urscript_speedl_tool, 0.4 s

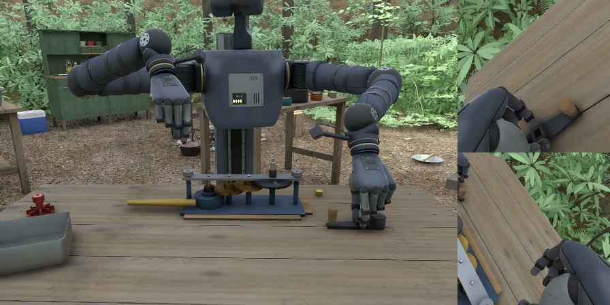R -110 171 746, 0 100 0, 42 0 -91, 23, tips 15 20 124, 16 73 125, 6 43 74, -10 40 66, -22 39 60. L 279 338 670, 0 100 1, 3 -1 100, 10, tips 20 -30 124, 16 -64 126, 7 -45 62, -10 -43 56, -22 -42 51. Base. Camera 360, 0 27 96, 100 1 0

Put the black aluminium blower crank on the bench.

speedl(in_tool([0.000, 0.000, 0.000, 0.00, 0.00, 0.00]), a=5) # right
rq_move(193) # right
set_thumb([0.000, 0.000, 0.000]) # right
set_index([0.000, 0.000, 0.000]) # right
set_middle([0.000, 0.000, 0.000]) # right
set_ring([0.000, 0.000, 0.000]) # right
set_little([0.000, 0.000, 0.000]) # right
speedl(in_tool([0.000, 0.000, 0.000, 0.00, 0.00, 0.00]), a=5) # left
rq_move(194) # left
set_thumb([-0.011, 0.025, 0.001]) # left
set_index([-0.004, -0.024, 0.000]) # left
set_middle([0.000, 0.005, 0.018]) # left
set_ring([0.000, 0.006, 0.015]) # left
set_little([0.002, 0.005, 0.015]) # left
set_base([0.000, 0.000, 0.000])
